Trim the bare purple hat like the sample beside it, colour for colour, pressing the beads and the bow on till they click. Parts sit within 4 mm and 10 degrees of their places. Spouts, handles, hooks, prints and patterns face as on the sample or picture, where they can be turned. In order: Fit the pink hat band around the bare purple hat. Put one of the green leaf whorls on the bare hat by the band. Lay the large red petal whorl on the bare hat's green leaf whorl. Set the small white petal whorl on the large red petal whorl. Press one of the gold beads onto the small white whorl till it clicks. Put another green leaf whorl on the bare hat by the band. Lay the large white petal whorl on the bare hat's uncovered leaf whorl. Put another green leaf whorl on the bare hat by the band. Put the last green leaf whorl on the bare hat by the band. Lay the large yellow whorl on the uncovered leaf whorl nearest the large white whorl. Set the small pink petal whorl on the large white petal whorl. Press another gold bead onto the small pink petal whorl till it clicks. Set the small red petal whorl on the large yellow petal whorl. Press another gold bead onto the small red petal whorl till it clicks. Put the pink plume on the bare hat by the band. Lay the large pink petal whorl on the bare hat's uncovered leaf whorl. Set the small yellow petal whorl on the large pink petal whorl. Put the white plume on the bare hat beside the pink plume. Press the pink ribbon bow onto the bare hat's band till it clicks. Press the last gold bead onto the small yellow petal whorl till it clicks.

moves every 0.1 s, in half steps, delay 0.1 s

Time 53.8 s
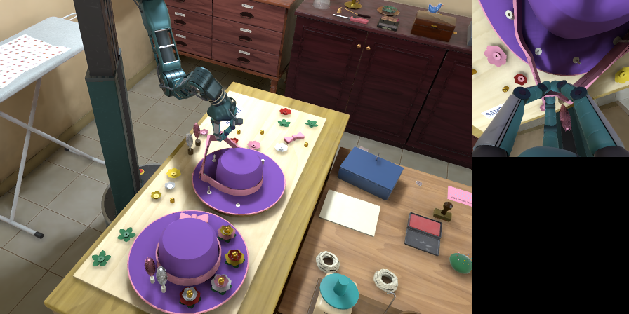C542 R495726520500600500402500482001t500494654i506504654m489507655e451702566

R492494451500488500500
R493498457500486500500
R493502462498486499500
R494502465498486499500
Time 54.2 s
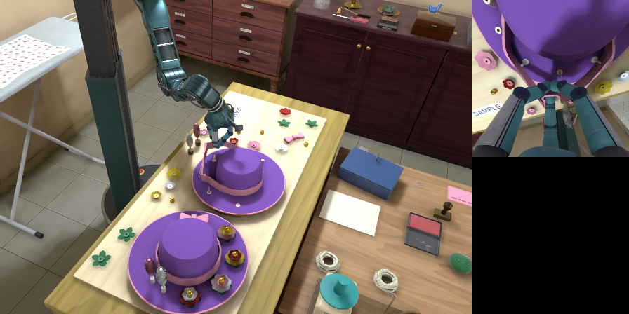C542 R493725511500600501403500474001t500494654i506504654m489507655e451697560

R495504466500486500500
R496506472500488500500
R497510480500490500500
R498512486500490500500
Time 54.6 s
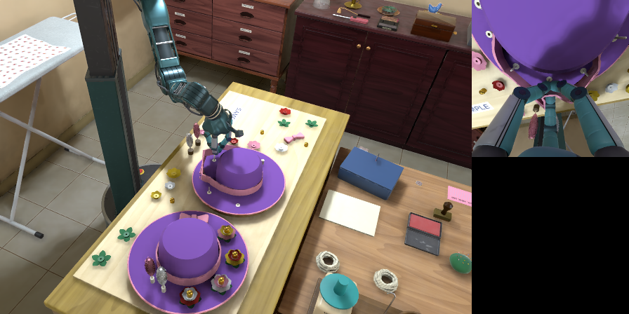C542 R492727504500600501406500465001t500494654i506504654m489507655e451692555

R498512486498492499500
hold
R498502499500498500500
hold
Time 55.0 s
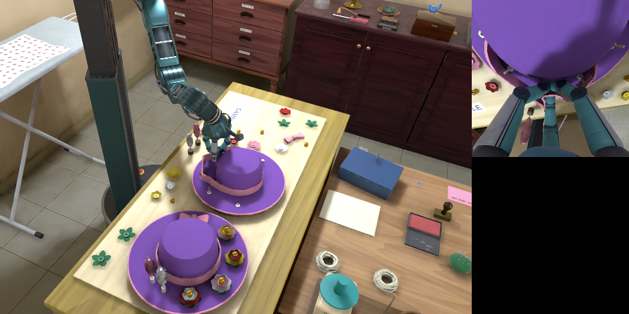C542 R492728502500600500408500461001t500494654i506504654m489507655e451691553

R500500500
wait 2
R499498502500500507500
R499498502500500517500
R499498502499500522500
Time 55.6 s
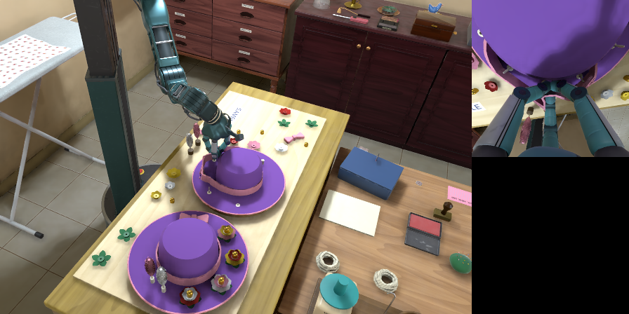C542 R491728502498600501408499460001t500494654i506504654m489507655e452690553

R499498502499500524500
R499498502500500520500
R500498503499500514500
R499500502
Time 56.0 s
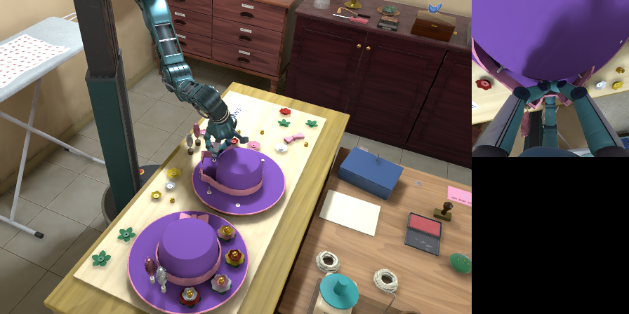C542 R491728502482598500410484460001t500494654i506504654m489507655e456687552

hold
R500498500500500500500
hold
R500500500
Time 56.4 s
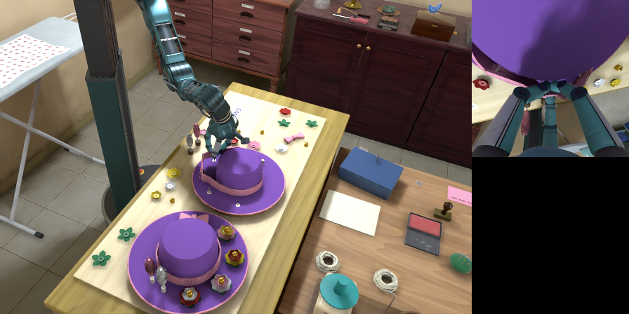C542 R491728503479598500410481460001t500494654i506504654m489507655e457686552

hold
hold
hold
hold
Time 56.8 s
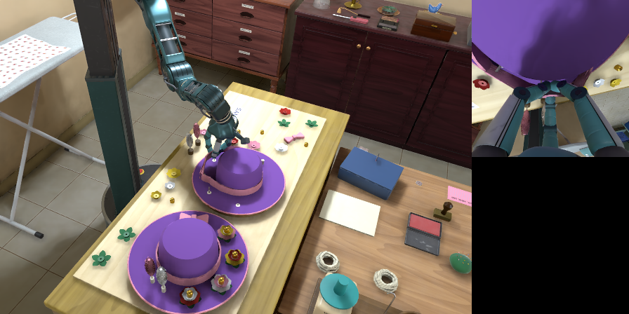C542 R491728503479598500410481460001t500494654i506504654m489507655e457686552

hold
hold
hold
hold
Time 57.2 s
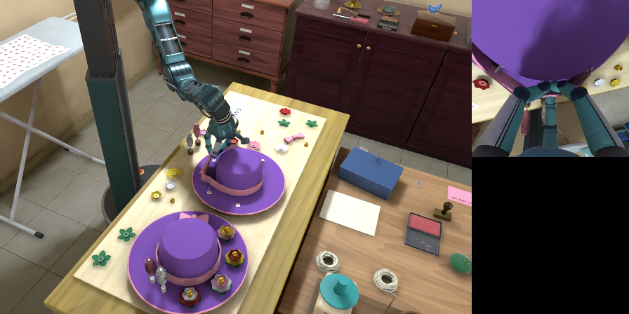C542 R491728503479598500410481460001t500494654i506504654m489507655e457686552

hold
hold
hold
R498500499501498496500
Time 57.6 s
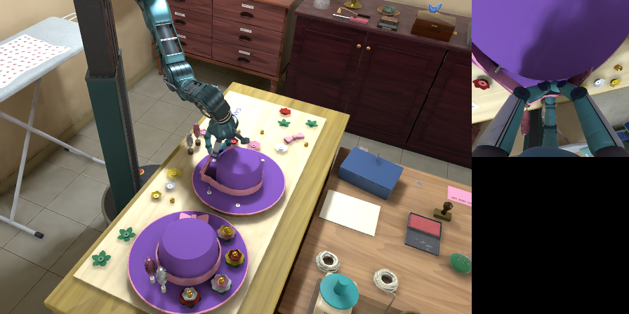C542 R491728503479598500410481460001t500494654i506504654m489507655e457686552

R500500497500496493500
R498502496500494490500
R498502493501494488500
R498504493501494486500
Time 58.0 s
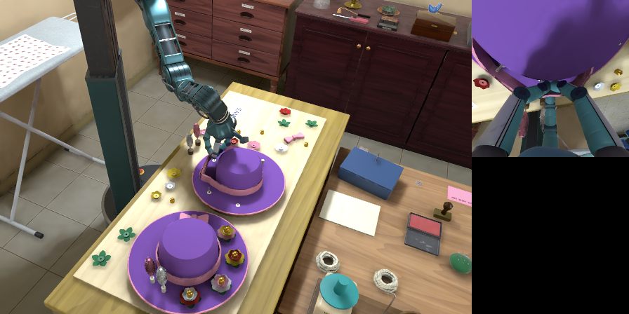C542 R490728502485599500411486457001t500494654i506504654m489507655e456687552

R498502493501494486500
R498504493501494486500
R499502494500494487500
R500502497500494490500
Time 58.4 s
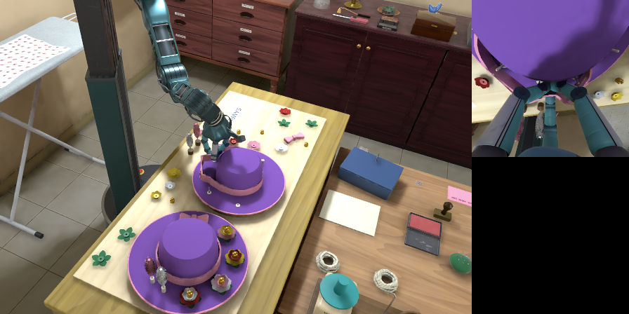C542 R490729500495600500412496453001t500494654i506504654m489507655e453687551

R500502497500496493500
hold
R498500499501500498500
hold
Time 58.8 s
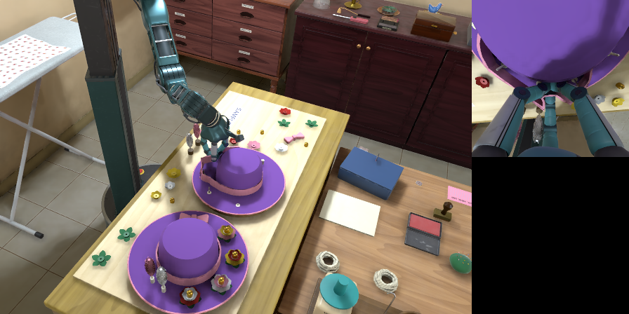C542 R490729500500600500413500451001t500494654i506504654m489507655e451688550

hold
hold
hold
hold
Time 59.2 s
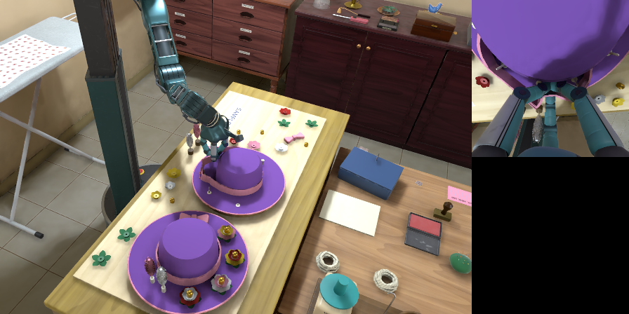C542 R490729500500600500413500451001t500494654i506504654m489507655e451688550

hold
hold
hold
hold
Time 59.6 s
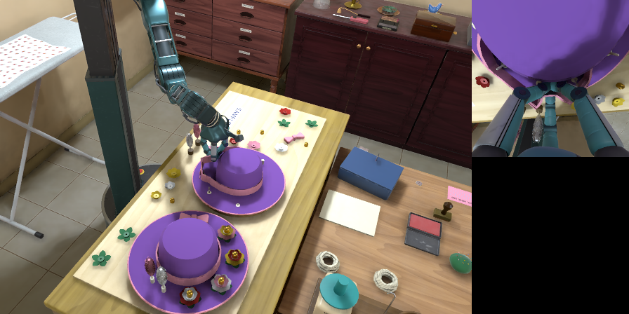C542 R490729500500600500413500451001t500494654i506504654m489507655e451688550

hold
hold
hold
hold
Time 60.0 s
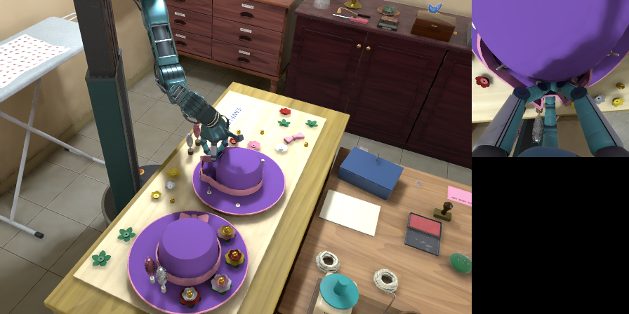C542 R490729500500600500413500451001t500494654i506504654m489507655e451688550

hold
hold
hold
hold
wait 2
